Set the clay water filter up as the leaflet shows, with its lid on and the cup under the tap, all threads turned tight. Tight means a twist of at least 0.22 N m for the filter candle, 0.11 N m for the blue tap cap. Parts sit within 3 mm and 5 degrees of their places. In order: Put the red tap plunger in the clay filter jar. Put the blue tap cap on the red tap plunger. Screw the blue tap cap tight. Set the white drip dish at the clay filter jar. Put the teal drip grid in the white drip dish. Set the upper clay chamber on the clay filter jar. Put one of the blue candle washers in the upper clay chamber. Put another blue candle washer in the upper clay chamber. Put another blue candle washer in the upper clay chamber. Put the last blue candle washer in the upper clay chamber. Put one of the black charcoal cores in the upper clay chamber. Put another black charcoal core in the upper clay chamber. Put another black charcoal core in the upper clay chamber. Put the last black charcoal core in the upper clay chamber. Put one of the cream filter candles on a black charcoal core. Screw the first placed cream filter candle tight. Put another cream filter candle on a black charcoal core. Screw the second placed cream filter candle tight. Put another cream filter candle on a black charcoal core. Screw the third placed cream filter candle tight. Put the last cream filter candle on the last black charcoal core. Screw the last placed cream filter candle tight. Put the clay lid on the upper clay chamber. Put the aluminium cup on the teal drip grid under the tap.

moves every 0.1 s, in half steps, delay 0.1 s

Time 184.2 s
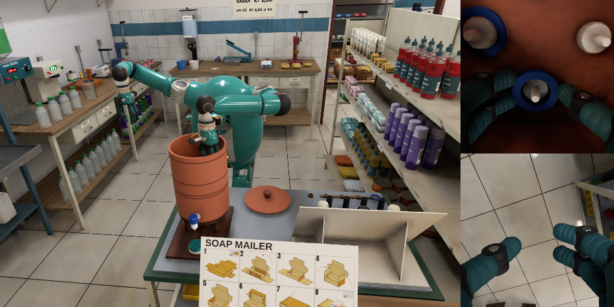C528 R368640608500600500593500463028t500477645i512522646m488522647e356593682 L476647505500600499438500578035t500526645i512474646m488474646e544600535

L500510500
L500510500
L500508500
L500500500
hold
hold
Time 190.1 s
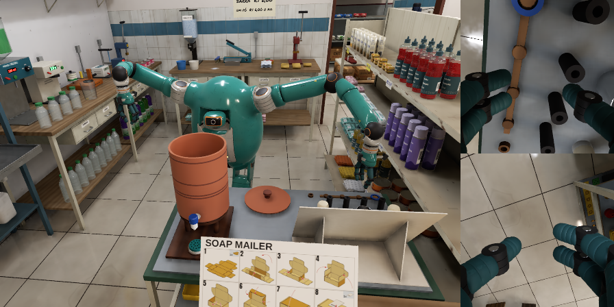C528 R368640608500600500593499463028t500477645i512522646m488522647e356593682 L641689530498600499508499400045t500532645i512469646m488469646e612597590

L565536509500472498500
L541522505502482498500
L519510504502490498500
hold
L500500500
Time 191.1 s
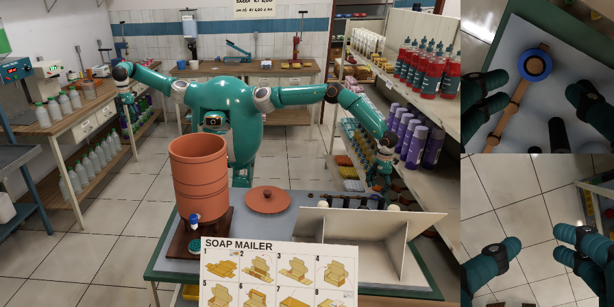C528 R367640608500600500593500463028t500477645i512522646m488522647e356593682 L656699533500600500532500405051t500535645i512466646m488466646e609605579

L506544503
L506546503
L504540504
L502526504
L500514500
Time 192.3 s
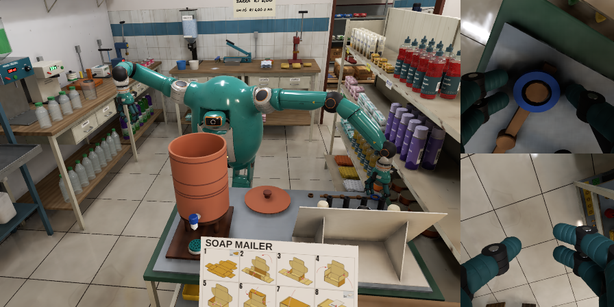C528 R367640608500600500593499462028t500477645i512522646m488522647e356593682 L658710534500600500531500405048t500532645i512467646m488468646e608613573

Lt500495499i500506500m500504500
hold
hold
Lt500497499i500507499m500503499
Lt500496499i500507499m500503499
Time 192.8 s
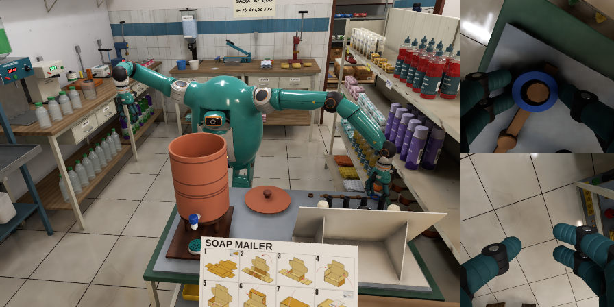C528 R367640608500600500593499463028t500477645i512522646m488522647e356593682 L658710534500600500531500405040t500527645i512469647m488472646e608613573

hold
Li500503500m500504500
Lt500497500
hold
hold
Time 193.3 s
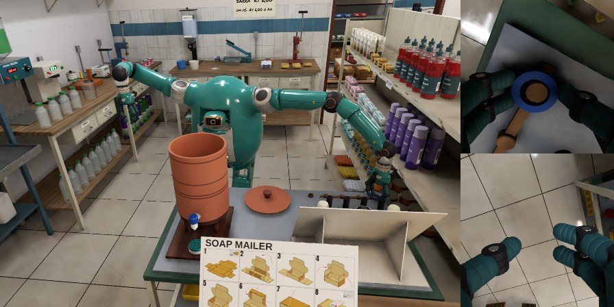C528 R367640608500600500593499463028t500477645i512522646m488522647e356593682 L658711534500600500531500405036t500526644i512472646m488473646e608613573

Lt500496500i500503500m500505499
hold
Lt500496499i500504500
L498496498m500506499
L496486498
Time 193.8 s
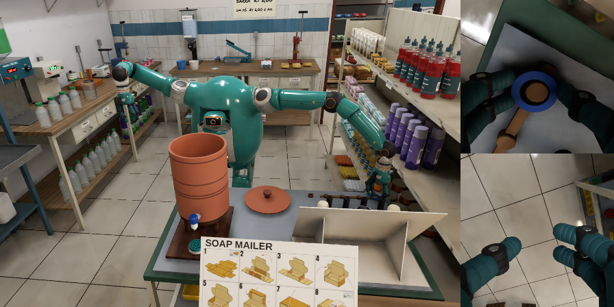C528 R367640608500600500593499463028t500477645i512522646m488522647e356593682 L658710534500600500531500405036t500526645i512473647m488473646e608613573

L483470496498502500500
L463454492498506500500
L436444489498512502500
L414440486498516502500
L401440483496518502500
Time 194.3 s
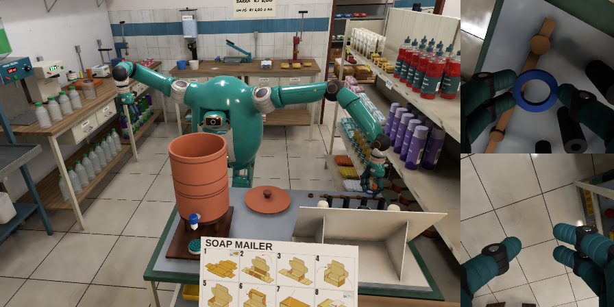C528 R368640608500600500593500463028t500477645i512522646m488522647e356593682 L647700532499600498525499403035t500526645i512474647m488474646e610603581

L397440484496518502500
L393440484496518502500
L394438486496520502500
L394438486498520502500
L394438486498520502500
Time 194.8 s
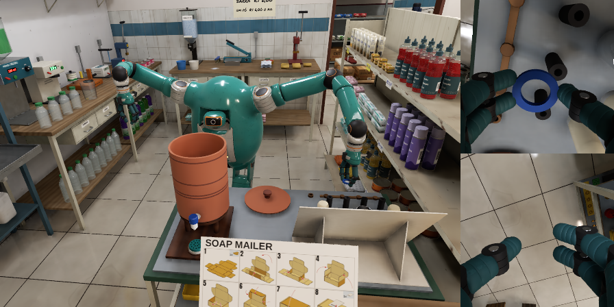C528 R368640608500600500593500463028t500477645i512522646m488522647e356593682 L618683527498600495508495400035t500526645i512474647m488474646e612594596

L396440486496520502500
L396438486496520502500
L394438486496520502500t500494499
L394438486496520502500
L394440486496520502500
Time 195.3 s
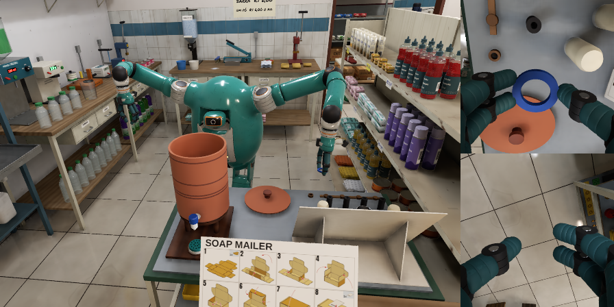C528 R368640608500600500593500463028t500477645i512522646m488522647e356593682 L589666522495600491489491401035t500526645i512474647m488474646e612592598

L394440486496520502500
L396438486496520502500
L396438486496520500500
L394438486496520500500
L395440484496520500500
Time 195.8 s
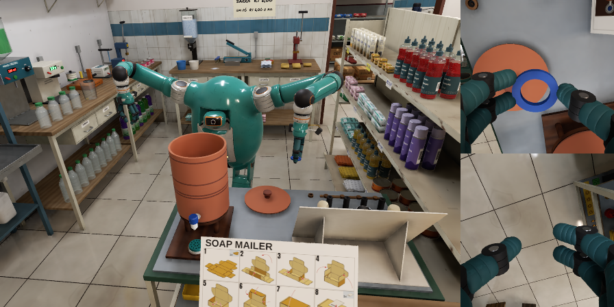C528 R368640608500600500593500462028t500477645i512522646m488522647e356593682 L559648518493599488471487405035t500526645i512474647m488473646e609593586

L395440484496520500500
Re500500498 L396440486494518501500e451496423
L396438486494518501500
L394436486494520501500
L396440486496520500500
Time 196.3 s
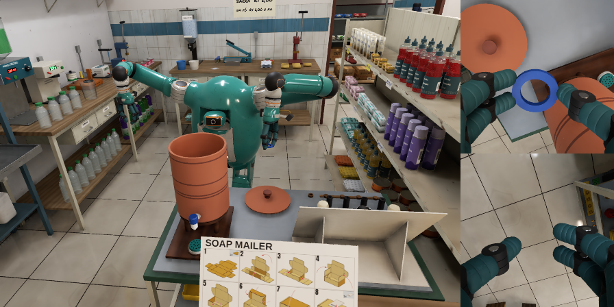C528 R368640608500600500593500462028t500477645i512522646m488522647e356593682 L530631514490598485454482413035t500526645i512474647m488473646e597594564

L393440484494520501500
L393442484494518499500
L394444486494518499500
L389452485494520499500e401472461
L387466483494520501500
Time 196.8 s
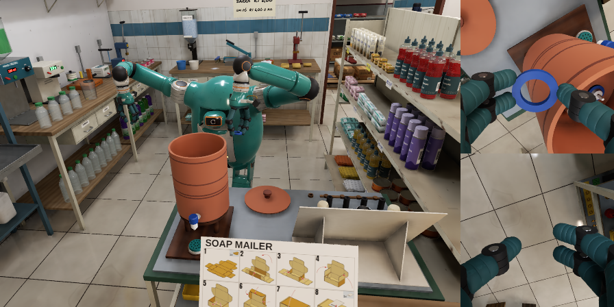C528 R368640608500600500593500462028t500477645i512522646m488522647e356593682 L500615509488598483438479424035t500526645i512474647m488473646e572589546

L387484483492518499500
L383498483492520499500
L393518484496518498500
L410540486502514496500
L435560491507510493500
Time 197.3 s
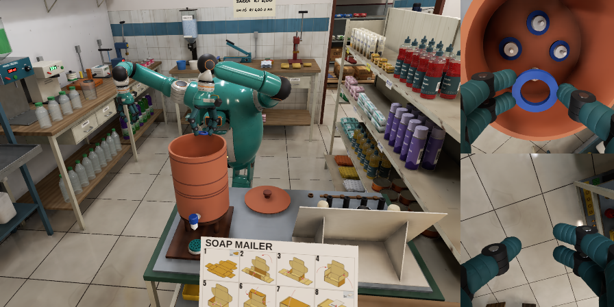C528 R367640608500600500593500463028t500477645i512522646m488522647e356593682 L469614504487597481426478437035t500526645i512474647m488473646e544586539

L462578498513506490500
L480588502517502488500
L488586503519500488500
L492570503515500490500
L494548503509500493500
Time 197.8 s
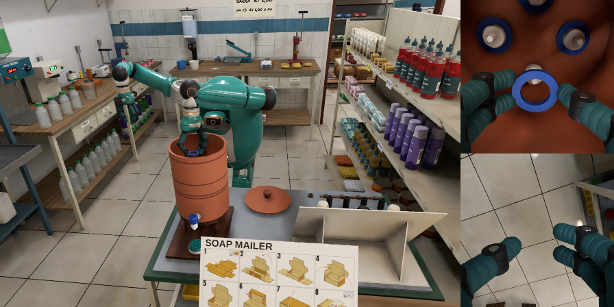C528 R368640608500600500593500463028t500477645i512522646m488522647e356593682 L461636505497600496422495438035t500526645i512474647m488473646e529595536

L498528502505500495500
L500512502
hold
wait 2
L500502500
L498504500
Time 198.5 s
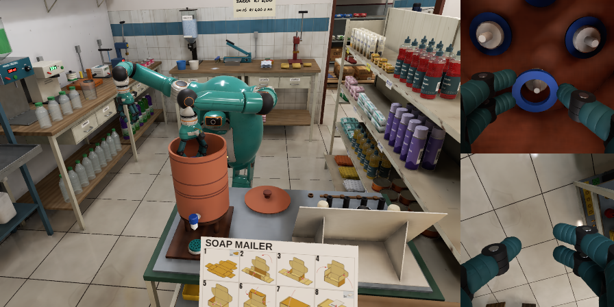C528 R367640608500600500593500462028t500477645i512522646m488522647e356593682 L460641505500600500422500438035t500526645i512474647m488473646e527598535

L498508500
L498510500
L498510502
L496510502
L496512500
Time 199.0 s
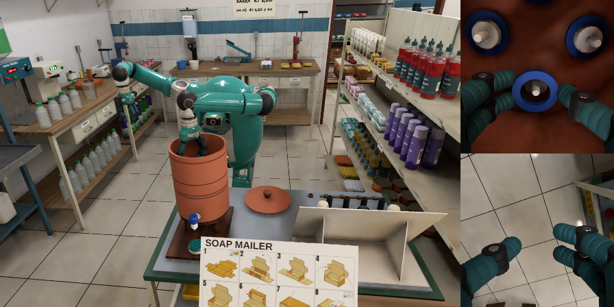C528 R368640608500600500593500463028t500477645i512522646m488522647e356593682 L460643505500600500422500438035t500526645i512474647m488473646e527599535

L498512500
L500510502
L500510502
L500510500
L500510500
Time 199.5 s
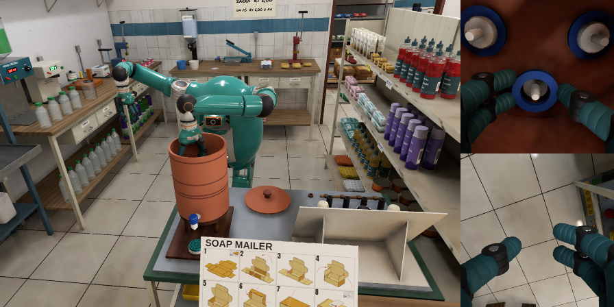C528 R368640608500600500593500463028t500477645i512522646m488522647e356593682 L459647506500600499422499438035t500526645i512474647m488473646e527601535

L498512500
L500512500
L500508500
L500500500
hold
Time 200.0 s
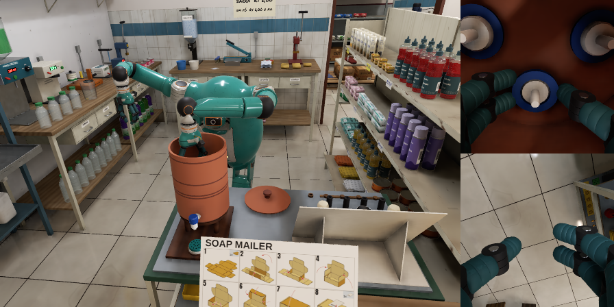C528 R368640608500600500593500463028t500477645i512522646m488522647e356593682 L459649506500600499422499438035t500526645i512474647m488474646e527602534

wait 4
Li500502500m500504499
Lt500497499i500501500m500502500
Lt500501500i500499500m500499500
Lt500502500i500498500m500499500
Lt500503500i500497500m500497500
Lt500504500i500496500m500496500
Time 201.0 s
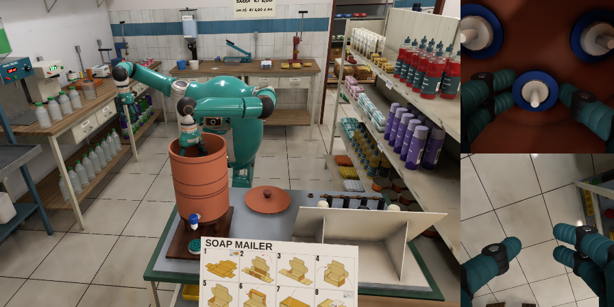C528 R368640608500600500593500463028t500477645i512522646m488522647e356593682 L459649506500600499422500438038t500527645i512473647m488472647e527602534

Li500496500
Lm500499500
Li500497500
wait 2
R492512501 L500490500
R482528502 L500476500
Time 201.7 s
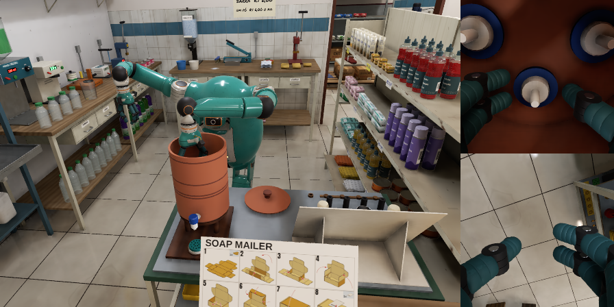C528 R368640608500600500593500463028t500477645i512522646m488522647e356593682 L459649506500600499422500438045t500531645i512468647m488469647e527602534

R470548505 L502452498498500502500i500501500
R459566509 L504430496496500504500t500501500
R451580510 L505408493491500507500
R447586510500500502500 L509394495489498507500
R449582508 L524394495489492507500
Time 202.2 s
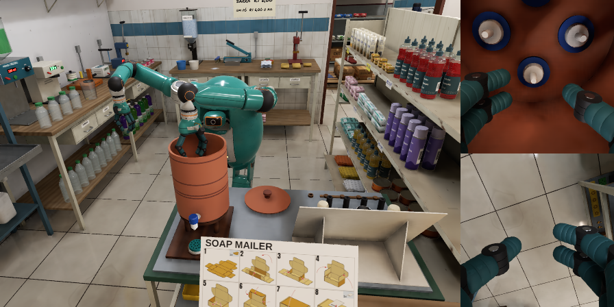C528 R358655610501600500593499462028t500477645i512522646m488522647e357593685 L460634505496600496422495438046t500532645i512468647m488469647e528595536

R457572507 L540408497491486507500
R468554506 L565434503497476506500e562456515
R480534504 L589458508501466506500e586464516
R490516501 L608482512504456504500
L616500513506452503500
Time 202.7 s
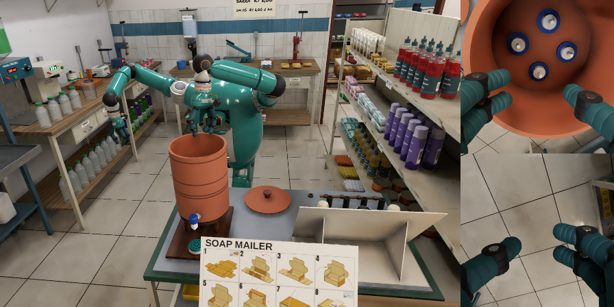C528 R348672611500600500593500463028t500477645i512522646m488522647e356594683 L474612505491599489435486425046t500532645i512469647m488469647e542583540

L616524511508450503500
L610538511508450503500
L602554512508452503500
L600564511506450501500
L598568511506450501500
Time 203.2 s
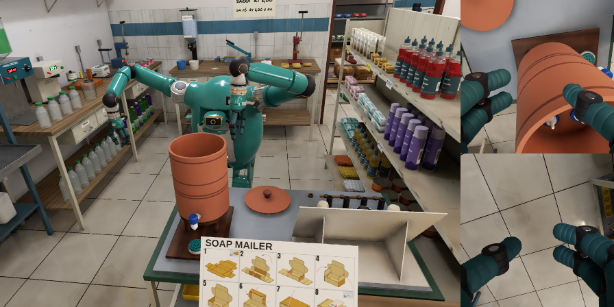C528 R348673611500600500593500462028t500477645i512522646m488522647e356594683 L505619509493599491477489403046t500532645i512469647m488469647e571587547

L598572511508450501500
L598572509508452501500
L596572509506452501500
L596572511504450502500
L598570511504450502500
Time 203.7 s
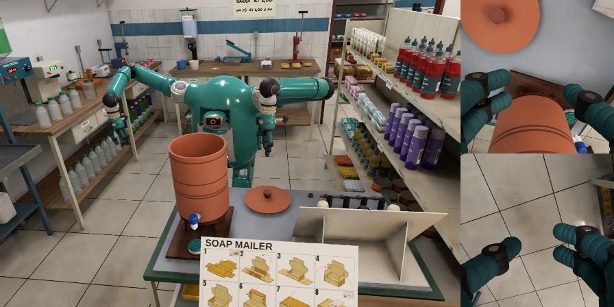C528 R348672611500600500593500462028t500477645i512522646m488522647e356594683 L532639512495600493524495403046t500532645i512469647m488469647e593594560

L598570511506450501500
L596572511506450501500
L596572509504452500500
L598572509504450500500
L598572509504450500500
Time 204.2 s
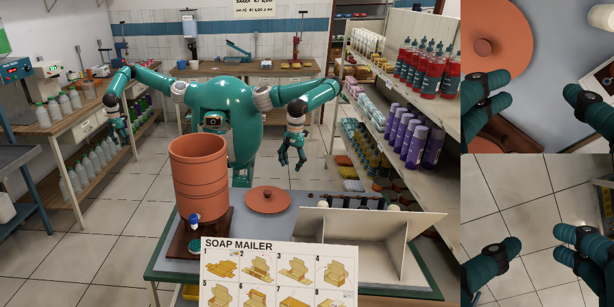C528 R348672611500600500593500462028t500477645i512522646m488522647e356594683 L557657515496600496563499422046t500532645i512469647m488469647e606596577

L596570509504450500500
L594570511504450500500
L596572511504452500500
L588566510502456498500
L577558507502460498500
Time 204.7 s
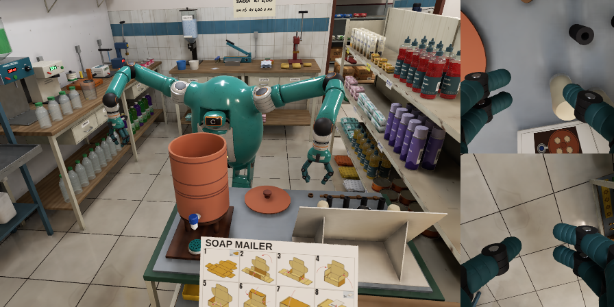C528 R348672611500600500593500462028t500477645i512522646m488522647e356594683 L587679518498600499594501465046t500532645i512469647m488469647e610596586

L559542505502470498500
L537528504500480500500
L518514502500490500500
hold
hold
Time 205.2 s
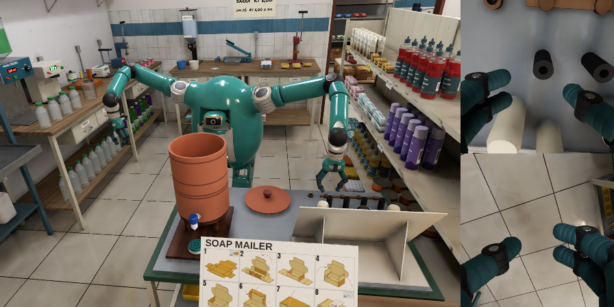C528 R348672611500600500593500462028t500477645i512522646m488522647e356594683 L601689520499600499599501489046t500532645i512469647m488469647e610596586

L500510500t500497500i500503500m500503500
L502522502m500503499
L506536501i500503500m500502500
L508544501500502498500t500497500i500503500m500503500
L506546501t500499500i500501500m500500501
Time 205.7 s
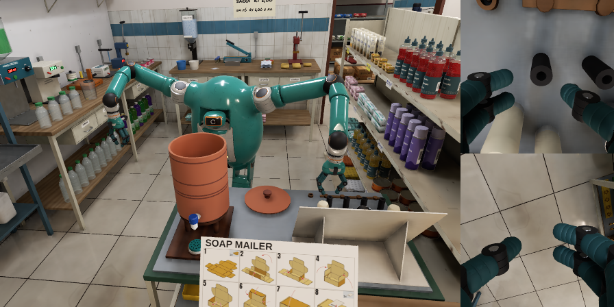C528 R348672611500600500593500462028t500477645i512522646m488522647e356594683 L601694520499600500599500489041t500530645i512471647m488472646e610597584

L504540502
L502528502t500501500m500499500
L502516502
L502506500
hold
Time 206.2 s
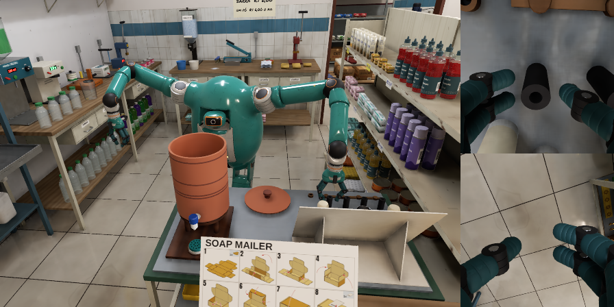C528 R348672611500600500593500462028t500477645i512522646m488522647e356594683 L603703521500600500599500488040t500529645i512472647m488472647e609600580

hold
Lt500496500i500504500m500505500
Lt500488500i500512500m500512500
Li500512500m500512500
Lt500495500i500504500m500504500
Lt500496499i500504499m500504499
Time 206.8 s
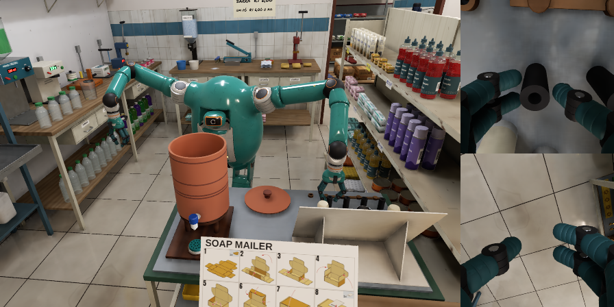C528 R348672611500600500593500462028t500477645i512522646m488522647e356594683 L603703521500600500599500488023t500520645i512480647m488480647e609600580

Lt500493498i500506498m500506498
hold
hold
hold
L498488500
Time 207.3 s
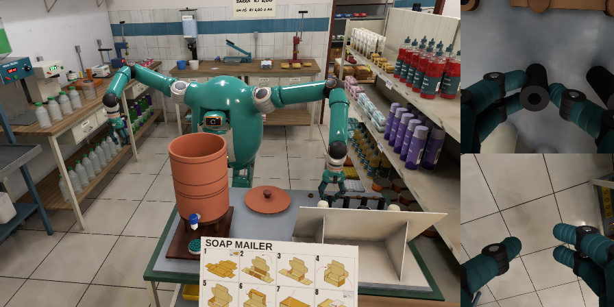C528 R348672611500600500593500462028t500477645i512522646m488522647e356594683 L603703521500600500599500488017t500517645i512483646m488484646e609600580

L492476499
L477458497500504500500
L459442493498508502500
L438430489498510502500
L422424487498512502500
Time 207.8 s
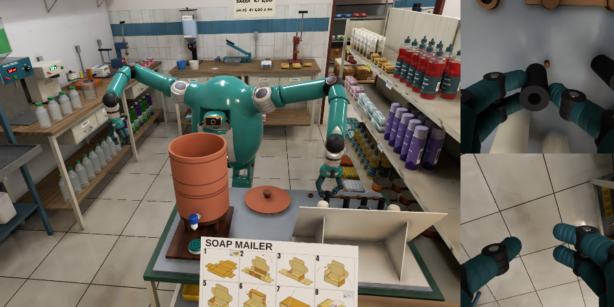C528 R348672611500600500593500462028t500477645i512522646m488522647e356594683 L598694520500600499599500485017t500517645i512483646m488484646e610598583

L416422486496514502500
L414420486496516502500
L412420486496516502500
L412422484496514502500
L410422484496514502500
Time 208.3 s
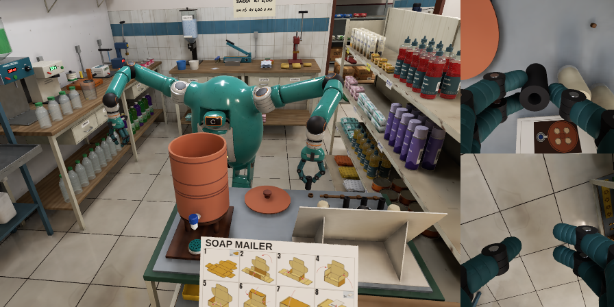C528 R348672611500600500593500462028t500477645i512522646m488522647e356594683 L574672515498600495596501472017t500517645i512483646m488484646e609596582

L410422484496516502500
L410422484496516502500e473498455
L412422484494514501500e466490450
L407416483494516501500
L412420484496516502500
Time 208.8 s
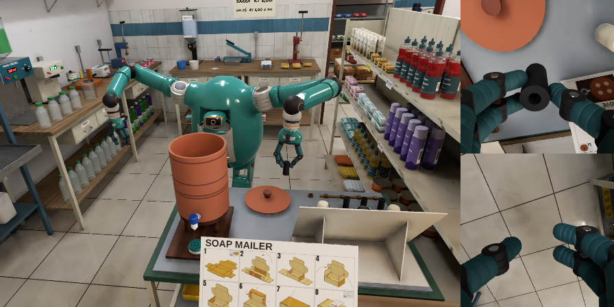C528 R348673611500600500593500462028t500477645i512522646m488522647e356594683 L549651511495599491591501459017t500517645i512483646m488484646e602596571

L412424484496514502500
L410420484494514501500
L410420484494516501500
L410420484494516501500
L412418484494514501500
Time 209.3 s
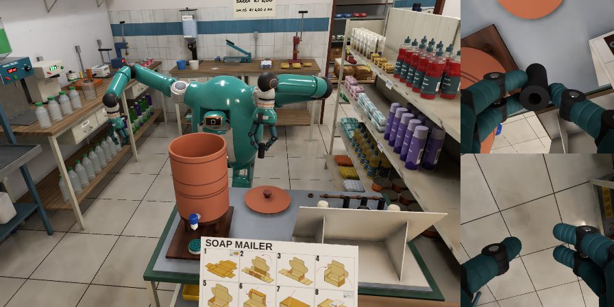C528 R348672611500600500593500462028t500477645i512522646m488522647e356594683 L524628506492599488584500446017t500517645i512483646m488484646e587592555

L414420484494514501500e417464465
L410424484494516501500e410458472
L406432485494514501500e407464477
L399452482492514501500
L395476478492516501500
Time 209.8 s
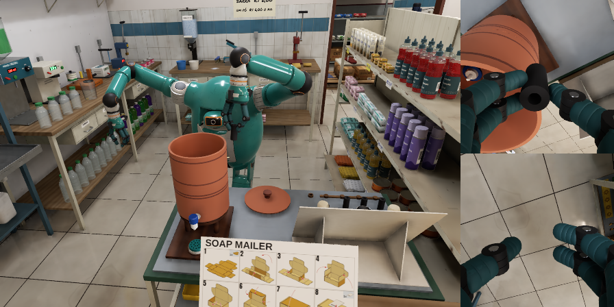C528 R348672611500600500593500462028t500477645i512522646m488522647e356594683 L499607501490598484576497434017t500517645i512483646m488484646e562582545

L387494477492516501500
L385510477494514499500
L399524478498512498500
L415538478502510496500
L439560477509506493500
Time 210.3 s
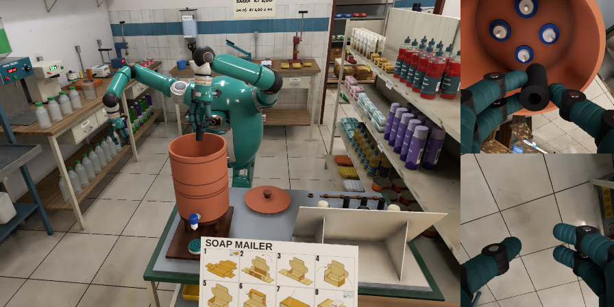C528 R347673611500600500593500462028t500477645i512522646m488522647e356594683 L469606495488598482566494425017t500517645i512483646m488484646e533580542

R500500500 L461576480515504490500
L480580484517502488500
L488576485517500488500
L491558489515500490500
L493538495509500493500
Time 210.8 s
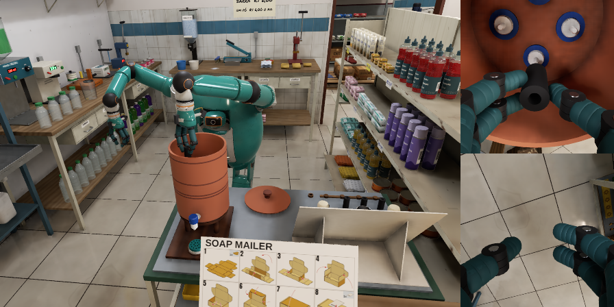C528 R348672611500600500593500462028t500477645i512522646m488522647e356594683 L459626490497600496563498422017t500517645i512483646m488484646e512590541

L498516498504500498500
hold
hold
L500502500
hold
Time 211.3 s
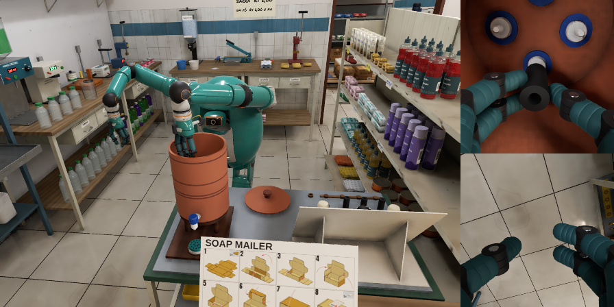C528 R348672611500600500593500462028t500477645i512522646m488522647e356594683 L458631490500600501562501422017t500517645i512483646m488484646e506593543

hold
hold
L500500498
L500504498
L500508498
L500510496500500502500
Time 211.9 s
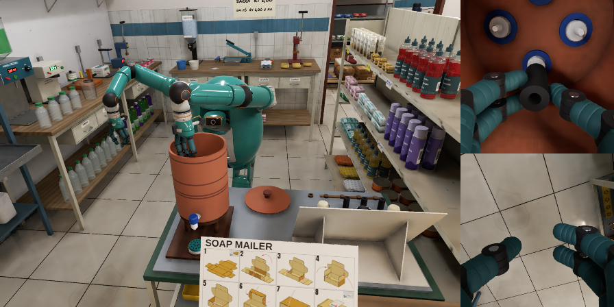C528 R347672611500600500593500462028t500477645i512522646m488522647e356594683 L458631490500600501562500422017t500517645i512483646m488484646e506593543

L500510496
L500510500
L500510500
L500510500
L500510500
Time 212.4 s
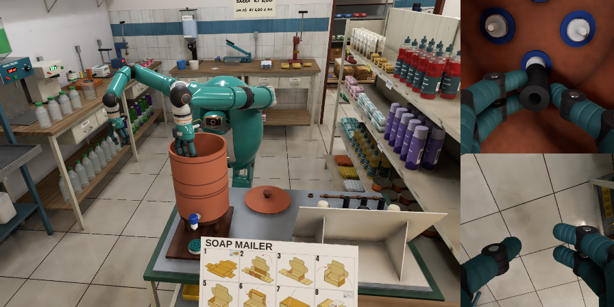C528 R347672611500600500593500462028t500477645i512522646m488522647e356594683 L458634489499600501562501422017t500517645i512483646m488484646e508595541

L500510500
L500512500
L500512500
L500510500
L500508500
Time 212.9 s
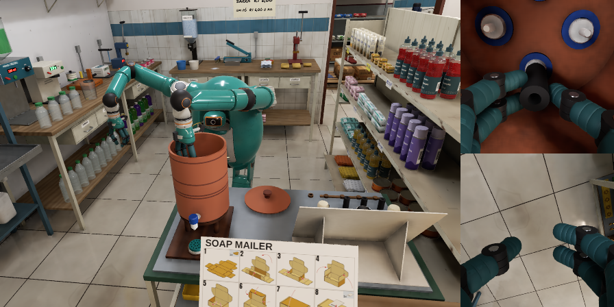C528 R347672611500600500593500462028t500477645i512522646m488522647e356594683 L458637489499600501562501422017t500517645i512483646m488484646e509596540

L500508500
L500506500
L500500500
hold
hold
hold
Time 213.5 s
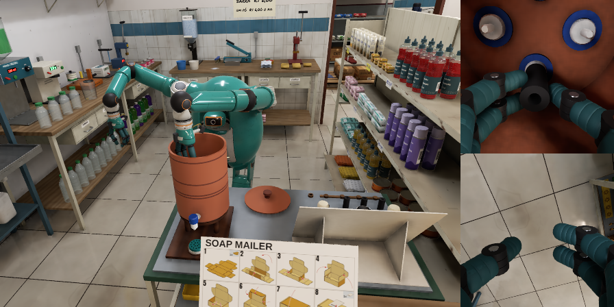C528 R347672611500600500593500462028t500477645i512522646m488522647e356594683 L458638489499600501562501422016t500517645i512483646m488484646e510597540

hold
hold
Li500504499m500503499
Lt500498499i500502500m500501500
Lt500501500i500499500m500499500
Lt500502500i500498500m500498500
Lt500503500i500497500m500497500
Lt500504500i500496500m500496500
Lt500505500i500495500m500495500
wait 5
L500490500
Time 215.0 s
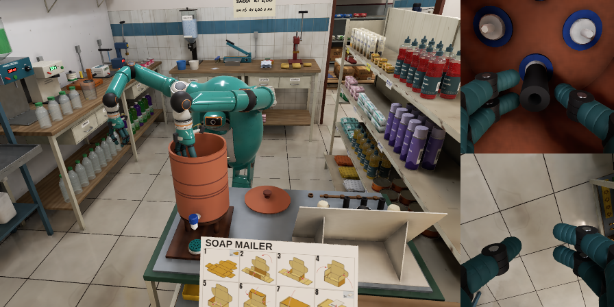C528 R347672611500600500593500462028t500477645i512522646m488522647e356594683 L458638489499600501562501422030t500524645i512477647m488477646e510597540

L502476500498500500500
L504452504494500503500
L509428507491500505500
L521416512487498508500
L540416513485496510500
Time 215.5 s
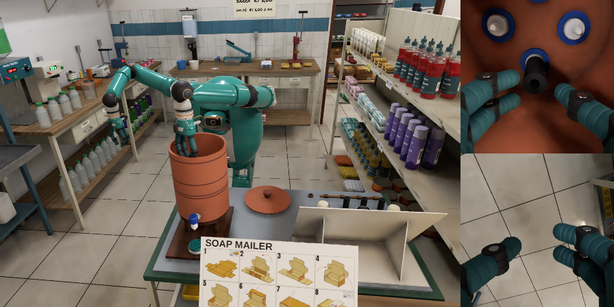C528 R347672611500600500593500462028t500477645i512522646m488522647e356594683 L459628489497600496562499422030t500524645i512477647m488477646e512591541

L566432516491494507500
L591452518496490504500
L609474518500486502500
L617490521504486502500
L621506520506486499500
